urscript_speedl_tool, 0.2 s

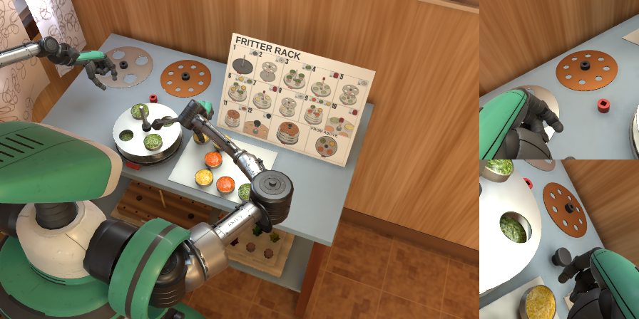R -130 1157 904, 18 98 3, -16 0 99, 42, tips 15 8 124, 15 86 126, 6 44 74, -10 40 66, -22 39 59. L -427 1117 1066, 33 91 -24, -58 -1 -82, 20, tips 15 -22 124, 15 -71 125, 6 -44 74, -10 -40 66, -21 -39 60. Base. Camera 1213, -1 83 56, 100 1 0

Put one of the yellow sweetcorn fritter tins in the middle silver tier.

speedl(in_tool([0.003, 0.001, 0.019, 0.00, 0.00, 0.00]), a=5) # right
rq_move(144) # right
set_thumb([0.000, 0.000, 0.000]) # right
set_index([0.000, 0.000, 0.000]) # right
set_middle([0.000, 0.000, 0.000]) # right
set_ring([0.000, 0.000, 0.000]) # right
set_little([0.000, 0.000, 0.000]) # right
speedl(in_tool([0.000, 0.000, 0.000, 0.00, 0.00, 0.00]), a=5) # left
rq_move(204) # left
set_thumb([0.000, 0.000, 0.000]) # left
set_index([0.000, 0.000, 0.000]) # left
set_middle([0.000, 0.000, 0.000]) # left
set_ring([0.000, 0.000, 0.000]) # left
set_little([0.000, 0.000, 0.000]) # left
set_base([0.000, 0.000, 0.00])
